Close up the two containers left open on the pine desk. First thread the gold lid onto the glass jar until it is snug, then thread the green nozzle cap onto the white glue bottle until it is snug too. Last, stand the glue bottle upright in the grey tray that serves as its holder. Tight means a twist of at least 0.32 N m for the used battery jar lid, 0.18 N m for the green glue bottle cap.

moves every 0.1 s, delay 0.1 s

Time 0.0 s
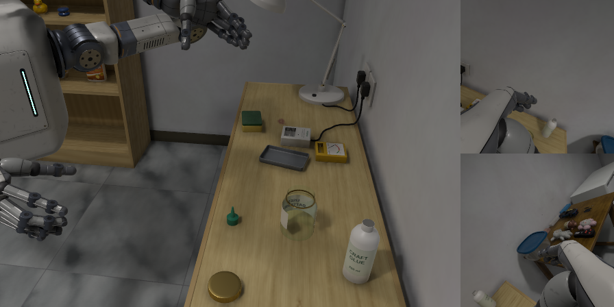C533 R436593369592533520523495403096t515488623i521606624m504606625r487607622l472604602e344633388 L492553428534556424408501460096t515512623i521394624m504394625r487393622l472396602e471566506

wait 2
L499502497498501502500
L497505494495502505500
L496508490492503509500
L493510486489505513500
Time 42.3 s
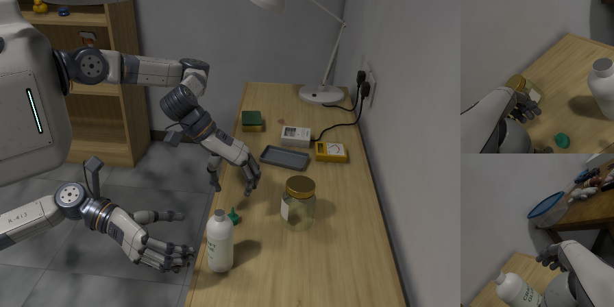C533 R476633386592529528529500404082t515498624i521595625m504595625r488596621l472595607e365628369 L499634423505600498403506522051t515486624i521420625m504420625r488419622l473417609e474598498

R519512507e517500511 L501527499502500503500t500495500i500503500m500502500
R523514508t500504500i500497500m500496500r500497500l500498501e520501515 L501532499502500503500t500497500m500503500r500503500l500503500
R524513509t500507501i500496501m500499500r500497500e521500516 L500532500t500494500i500503500m500502500
R523510508t500504500i500495500m500496500r500496500e522495513 L500528500500500501500t500499500m500503500r500504500l500503500
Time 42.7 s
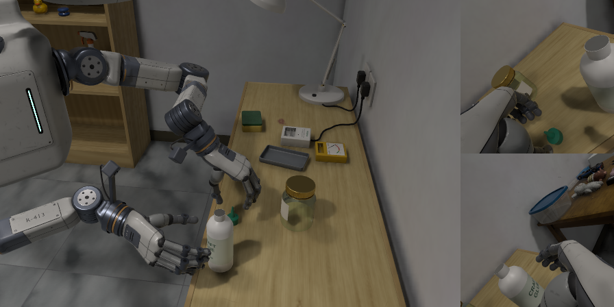C533 R486638390592529528529500404077t515501624i521593625m504593625r488594621l472595607e374628376 L500646423501600500402501522045t515483624i521423626m504422625r488421622l473419609e472604497

R519506506t500505500m500499500r500497500l500498501e518494510 L500522500t500496500i500503500m500501500
R514504504t501510500i500495500m500497500e513496508 L500517500t500501500i500501500m500502500
R507502502t500499500i501500500 L500509500
Li500499500
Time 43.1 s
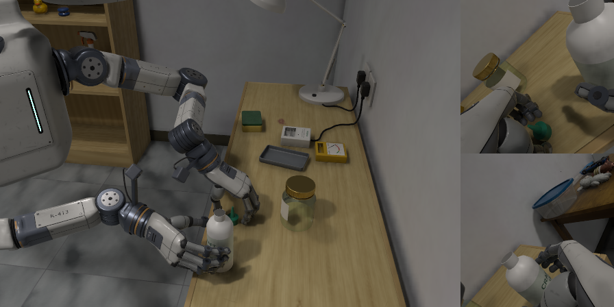C533 R493641392592529528529500404064t515510625i521588625m504591625r488590621l472592608e380626379 L500655422500600500402500522041t515481624i521425625m504424625r488424622l473422609e471606497

Ri500502500
Rt500504500i500495500m500495500r500495500l500495501 Lt500496500i500505500m500505500r500505500l500504500
Rt500504500
Rt500504500i500495500m500495500r500495500l500494500 Li500506500m500505500r500505500l500504500
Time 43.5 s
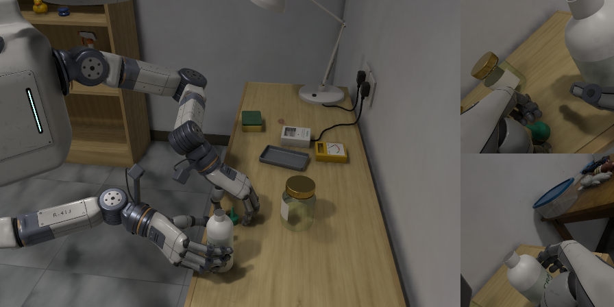C533 R493641392592529528529500404065t515507625i521586625m504587625r488587621l472589609e380627379 L500655422500600500402500522038t515480624i521427626m504427625r488427622l472424609e471606497

Rt500504500i500495500m500495500r500495500l500495500 Lt500496500i500506500m500505500r500505500l500505500
Rt500504500i500495500m500495500r500495500l500495500 Lt500496500i500506500m500505500r500505500l500505500
Rt500504500i500495500m500495500r500495500l500495500 Lt500496500i500506500m500505500r500505500l500505500
Rt500504500i500495500m500495500r500495500l500495500 Lt500495500i500506500m500505500r500505500l500505500
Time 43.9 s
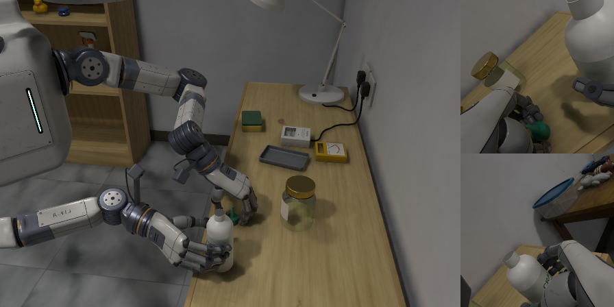C533 R493641392592529528529500404055t515511625i521581625m504582625r488582621l472583609e380627379 L500655422500600500402500522030t515478624i521433626m504433625r488432622l472429609e471606497

Rt500504500i499500500m500495500r500495500l500495500 Lt500495500i500506500m500505500r500505500l500505500
Rt500504500i500501500m500495500r500495500l500495500 Lt500494500i500507500m500505500r500505500l500505500
Ri500497500m500499500r500495500 Lt500498500i500503499m500501500r500506500l500507500
Rt501511498i500493499m500498499r500499500 Lt501490498i500506498m500501499r500505500l500507500
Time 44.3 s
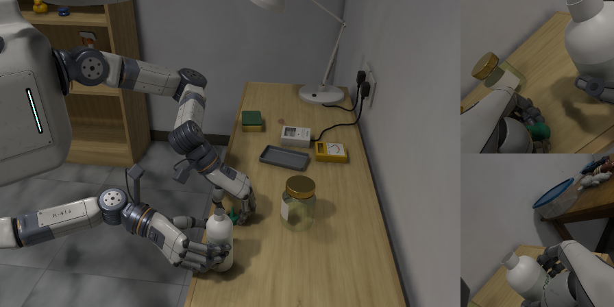C533 R493641392592529528529500404049t515514625i521579625m504577626r488576622l472575609e380627379 L500655422501600499402501522023t515476625i521438627m504438626r488439622l472436609e471606497

Rt501519497i500489499m500496499r500498500 Lt501482495i500509496m500503498
Rt501521496i500490498m500495498 Lt502477493i499512496m500505498
R500500500t501521496i500488498m500493498l500498500
Rr500497499 Li499513496m500507498r500502500l500501500
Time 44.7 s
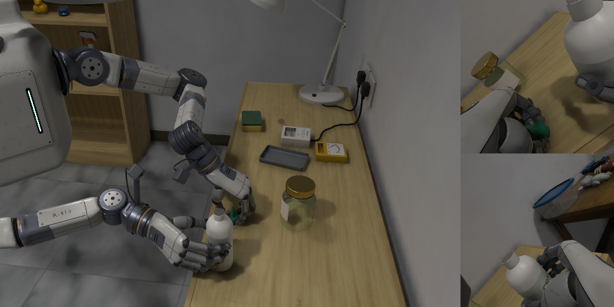C533 R493641392592529528529499404046t515516624i521576625m504577625r487577622l472574609e380627379 L500655422500600499402500522020t515473624i521438626m504437625r488443622l472442609e471606497

Rm500493499
hold
L500500500
L500491500
L500478499t502483495i499512496
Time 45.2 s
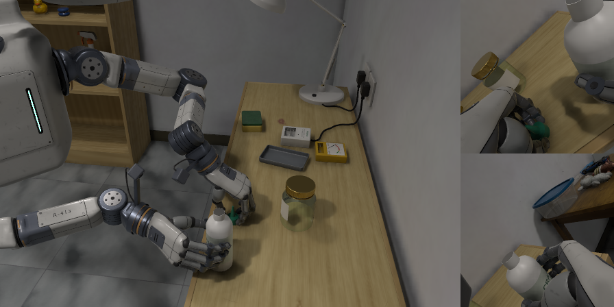C533 R493641392592529528529500404046t515516624i521576625m504577625r487576621l472573609e380627379 L500655422500600500402501522020t515473624i522438626m503437626r488445622l472443609e471606497

L499464497500496500500t502486497i499511497m501506498
L498457494500492500500
L498458489500487500500t502485496
L497466487500484500500t502481494i499511496m501506497e511507459
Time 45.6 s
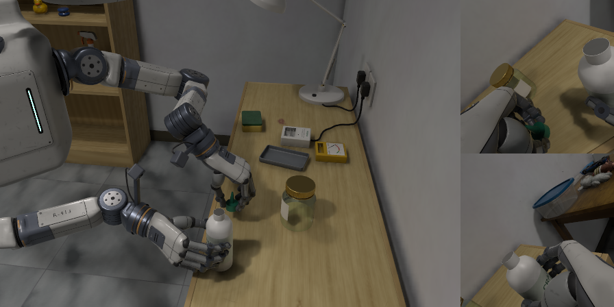C533 R493641392592529528529500404046t515516624i521576625m504577625r487576621l472573609e380627379 L499641421501600500401501516020t515473625i521438626m504438626r488445622l472443609e473605493

L497475487500485500500t503479494i499512496e512496465
L498482489500488500500i499513496m500507497e514479477
L498486490500489501500e515466485
L498487492500489500500i499513495e513461488
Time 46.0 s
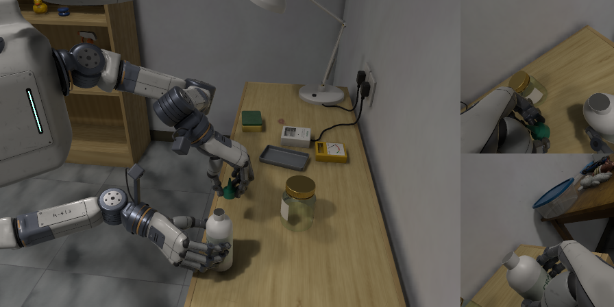C533 R493641392592529528529500404046t515516624i521576625m504577625r487576621l472573609e380627379 L498629415501600500400501493020t515473624i521438626m504438625r488445622l472443609e480599478

L499487492500489500500e510462486
L499488492500489500500e507464484
L498487490500488500500e505465482
Re500499499 L497485487499485500500t502481494i499512496e502462477
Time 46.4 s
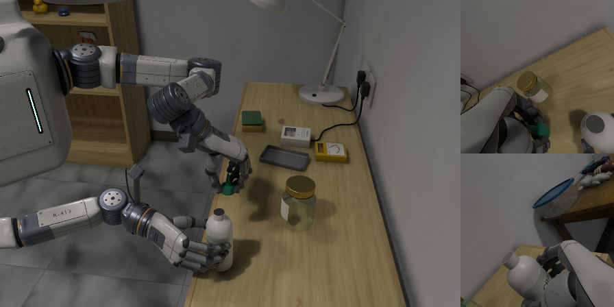C533 R493641392592529528529500404046t515516624i521576625m504577625r487576621l472573609e380627379 L497623412501600500403501476020t515473624i521438626m503438625r488445622l472443609e484583471

L497484486499482500500t502483496i499511497m501506498e499461473
L498484486500481500500t502481494i499512496m501507497e496465472
L497485485500481500500t502479494i499514496e493469471
L497487485500482500500e491474472
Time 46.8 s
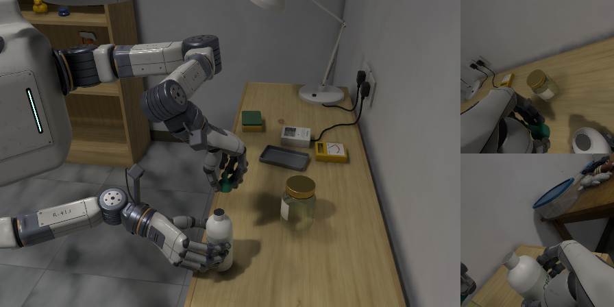C533 R493641392592529528529500404046t515516624i521576625m504577625r487576621l472573609e380626379 L496617406500600500411500454020t515473625i521438626m504438626r488445622l472443609e483571462

L497488485500482500500e490479472
L497490486500482500500e489482473
L497492485500482500500e487484473
L497495485499482500500e486486473
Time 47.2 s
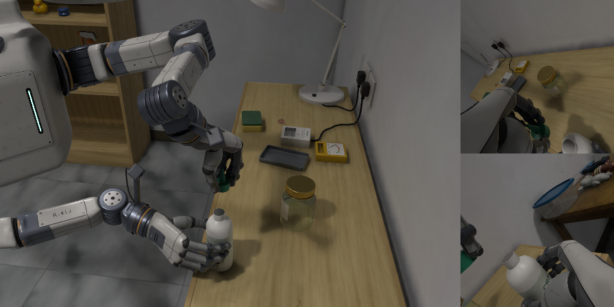C533 R493641392592529528529500404046t515516624i521576625m504577625r487576621l472573609e380626379 L495612399500600500430500428020t515473625i521438626m504438625r488445622l472443609e477559446

L497499486499482500500e487492475
L497504487500484500500e488497476
L497511490500487500500e490501479
L499516494500492499500e494503487
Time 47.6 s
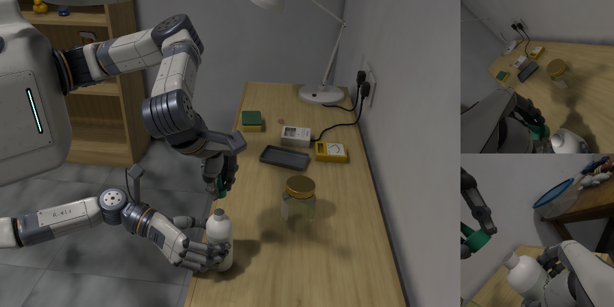C533 R493641392592529528529500404046t515516624i521576625m504577625r487576621l472573609e380626379 L494612394500600500449500414020t515473625i521438626m504438625r488445622l472443609e473557438

L500515498e498504494
L500509499t502484496i499511496m500506498
Lt502486496i499510496
hold
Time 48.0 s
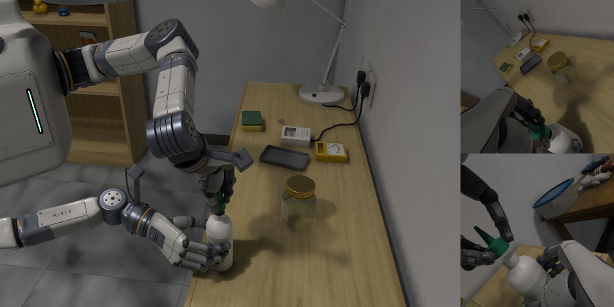C533 R493641392592529528529500404046t515516624i521576625m504577625r487576621l472573609e380627379 L493617392501600500456501410020t515473625i521438626m504438625r488445622l472443609e471558434

Lt502485496
L500501501
L501505501
L501508500
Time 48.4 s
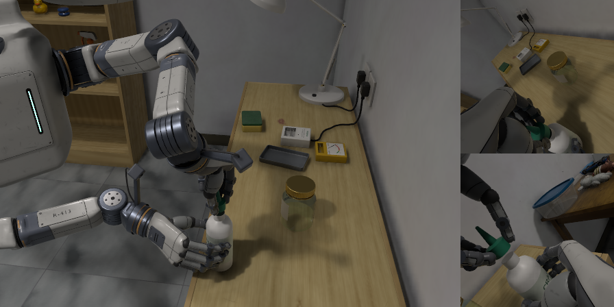C533 R493641392592529528529500404046t515516624i521576625m504577625r487576621l472573609e380627379 L493618392501600500455501411020t515474625i521438626m504438625r488445622l472443609e471559435

L501507500
L500505500
L500504500
L500503500
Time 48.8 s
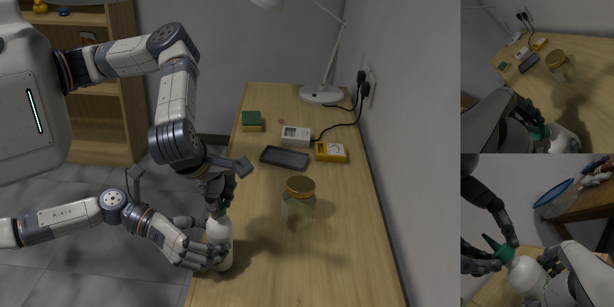C533 R493641392592529528529500404046t515516624i521576625m504577625r487576621l472573609e380627379 L493621392501600500455501411020t515474625i521438626m504438625r488445622l472443609e472560434

L500502500
hold
hold
L500501500
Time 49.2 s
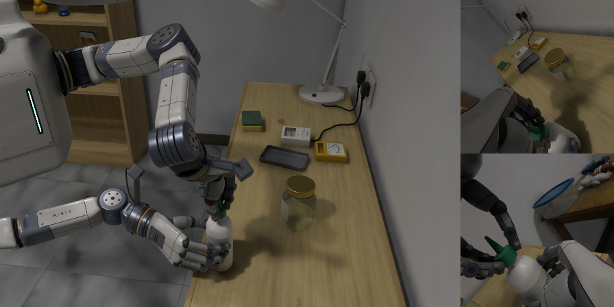C533 R493641392592529528529500404046t515516624i521576625m504577625r487576621l472573609e380627379 L493621392501600500455500411020t515474625i521438626m504438625r488445622l472443609e472560434

L500502500
L500503500
L500503500500501500500
R500500500500499500500 L500502500500510500500
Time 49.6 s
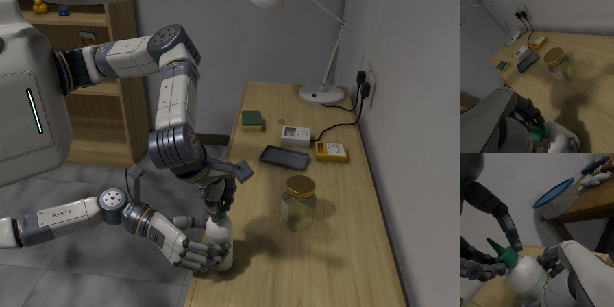C533 R493641392592529528529500404046t515516624i521576625m504577625r487576621l472573609e380627379 L493623392501600500455501411020t515474625i521438626m504438625r488445622l472443609e472561434

R500500499500497500500 L500501499500522501500
R501500499500494500500 L500501499500536501500t500482495i500511497
R501500499500492500500 L500501499500546500500t500480494m501506497e509488529
R501500499500492500500 L499501499501550500500t500478493i500513496
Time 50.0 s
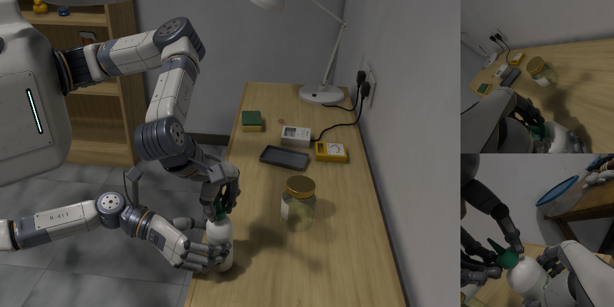C533 R493641392589529535536499407046t515516624i521576625m504577625r487576621l472573609e379625376 L493623392500600500417500444020t516473624i521438626m504438625r488445622l472443609e475557443

R501500499500492500500 L499501499501550500500
R501500499501492500500e496498495 L499501500500551500500t500479494
R501500499500492500500 L498501500500550500500t500480494m500508497e512511548
R500500499500492500500e497498495 L498501500501550500500
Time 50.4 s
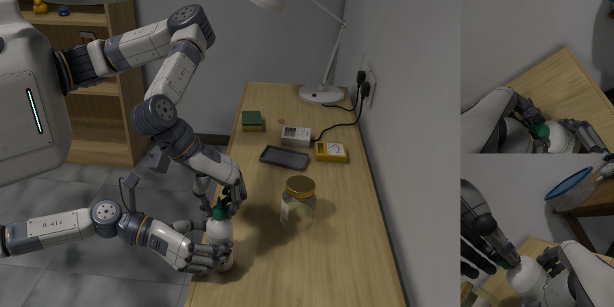C533 R493641392585529544546500411046t515515624i521576625m504577625r487576621l472573609e377624374 L493623392501600500400501508019t516473624i522438626m504438625r488445622l472443609e479557457

R501500498500492500500 L499502501501550501500
R501500498500492500500 L499502501501548501500
R501500498500493500500e500495494 L499502502500546500500
R501499498500494500500 L500502502500541500500
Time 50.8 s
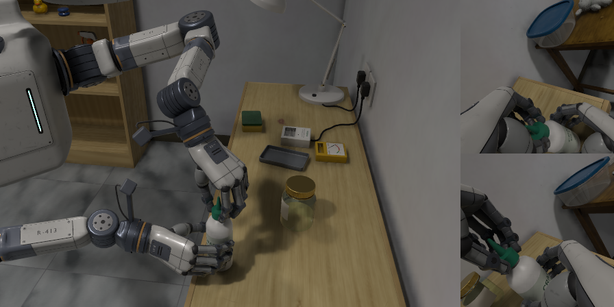C533 R493641392578529555557500418046t515515624i521576625m504576625r487576621l472573609e377622371 L492623392501600500438501579019t515472624i522438626m503438625r488445622l472443609e481565479

R501499499500494500500 L500502502501537501500
R501500498500494500500 L500502502501535501500
R501500498500494500500 L500502502501535501500
R501500498500495500500 L500502501501536501500e503513495
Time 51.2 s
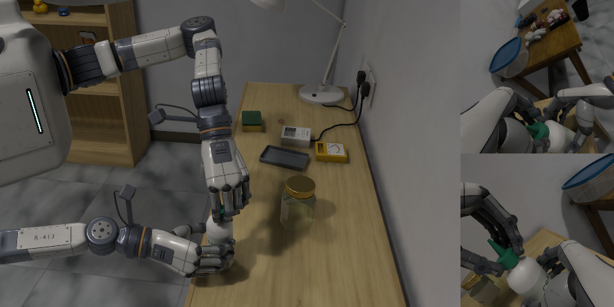C533 R493641392573529562565500424046t515515624i521576625m504576625r487576621l472573609e377619369 L492623392501600500489500599019t515472624i522438626m503438625r488445622l472443609e481569483

R500499498500495500500 L500502501501537501500e505518488
R500500498500493500500 L500502502501542501500e506517478
R501500498500493500500 L500503502501546500500
R501500498500493500500 L500503502501550500500
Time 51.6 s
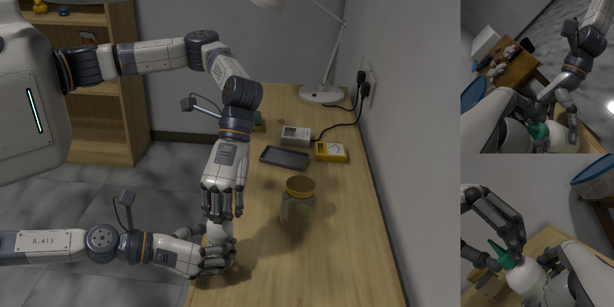C533 R493641392567529568571499430046t515515624i521576625m504576625r487576621l472573609e379616367 L492623392501600500548500588019t515472624i522438626m503438625r488445622l472443609e483575474

R501499499500492500500 L500502502501552501500
R501500499500491501500 L501502502502552501500
R501500498500492501500 L500502502502550500500e490497442
R500499498500494500500 L500502502501542500500
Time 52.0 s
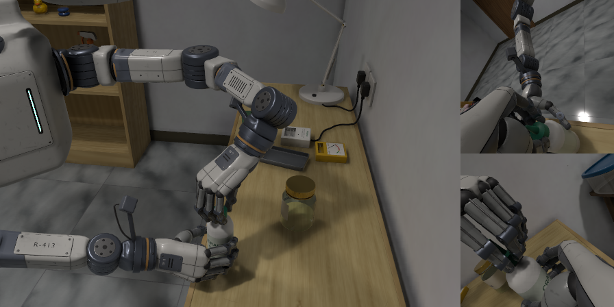C533 R494641392559529575579500438046t515515624i521576625m504576625r487576621l472573609e381612366 L493623393500600499592500538019t515473624i522439626m503438625r488445622l472443609e483577457

R500499498500495500500 L500501501501533500500t500484496i499510497m501506498
L500501501502519500500t500494499i499504499m500503499
R500499499500499500500 Lt500501500i500499500m500499500r500499500l500499500
Lt500502500i500497500m500497500r500497500l500497500
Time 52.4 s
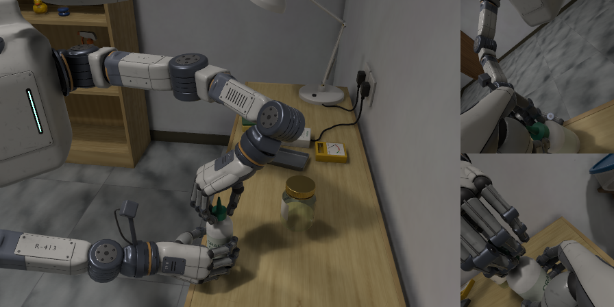C533 R493641392555529579582500443046t515515624i521576625m504576625r487576621l472573609e383610366 L493623393500600499600500499021t515474625i522438626m503438625r488445622l472443609e478576441

Lt501504500i500495500m500495500r500494500l500494500
Lt501509500i500487500m500491500r500485500l500486500
L499500500t500506500i500490500m500491500
R500500501 Lt500502500m501494500l501490500
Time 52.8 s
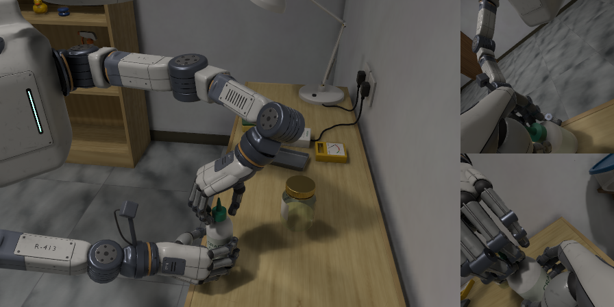C533 R493641391555529579582500443046t515515624i521576625m504576625r487576621l472573609e383610366 L492623393500600500600500499038t515481625i522427626m503428625r488432622l472430609e478576441

Li499499499m501498500r500494500l500493500
Ll500496500
L500500500500499500500
R500500501500501500500 L500500500500491500500
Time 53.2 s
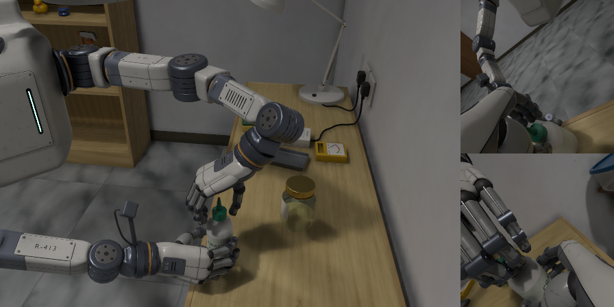C533 R494641391555529579582500443046t515515624i521576625m504576625r487576621l472573609e383610366 L492623393500600500600500500039t515480625i521426625m504426625r488426622l472424609e478576441

R500500501500503500500 L500500500500480500500
R499500501500506500500 L500500500500467500500e512499540
R499500501500507500500 L500500499499456499500
R499500500500508500500 L500500499499451499500
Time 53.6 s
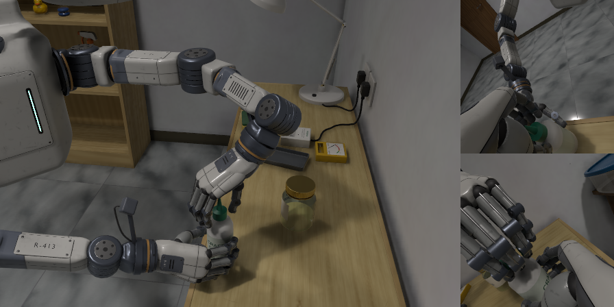C533 R494641392560529574578500437046t515515624i521576625m504576625r487576621l472573609e381612366 L492624393501600501589499545039t515480625i521426625m504426625r488426622l472424609e483576457

R499500500500508500500 L500499499499451500500e503498552
R498500501500508500500 L499499499499451500500
R499500501500508500500 L499500499499452500500
R499500501500507500500 L500499499498456500500e495493531
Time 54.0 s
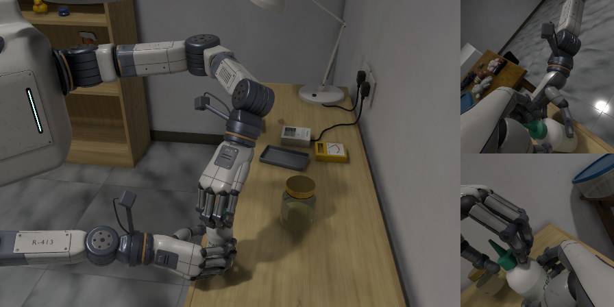C533 R493641392569530566569500428046t515515624i521576625m504576625r487576621l472573609e378617367 L492624393501600501536498593039t515480625i521426625m504426625r488426622l472424609e483575477

R499500500501506500500 L500499498498460500500
R499500500501506500500 L500499498499461500500
R500500501500506500500 L500500499500461501500
R499500501500506500500 L500500499499462501500
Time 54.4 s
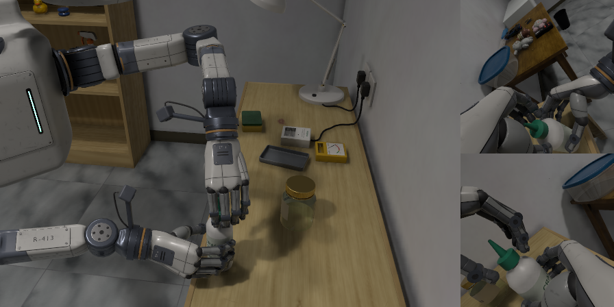C533 R493641392574529560563500422046t515515624i521576625m504576625r487576621l472573609e377620369 L492623392501600500485500599039t515480625i521426625m504426625r488426622l472424609e482573483

R499500501500507500500 L501500499499460500500
R499500501500507500500 L501499499500457500500e503497481
R500500501500507500500 L501499499500454500500
R500500501500507500500 L501500499500452500500
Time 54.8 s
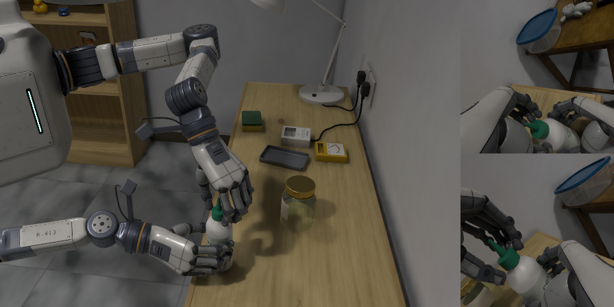C533 R493641392580529552555500416046t515515624i521576625m504576625r487576621l472573609e376624372 L492623392500600500430500571039t515480625i521426625m504426625r488426622l472424609e482572479

R499500501500508500500 L502499499500451499500
R499500501500508500500 L502500499500450500500e498490454
R499500501501508500500 L501500500500449500500
R500500501501508500500 L501500500500450500500e492495455
